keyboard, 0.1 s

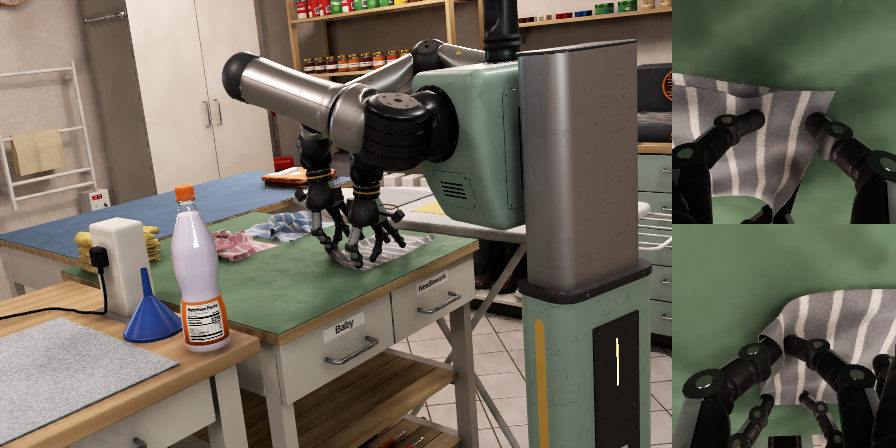R -57 445 1639, 8 99 -7, 68 0 74, 0, tips 0 -9 145, 23 86 142, 0 6 146, -23 78 145. L 20 469 1563, -9 99 8, -68 0 -73, 29, tips 0 25 145, 23 -103 129, 0 -22 146, -23 -103 129. Base. Camera 1347, -2 24 97, 99 10 0

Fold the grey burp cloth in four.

L> x1 thumb 0 -3 0 middle 0 2 0
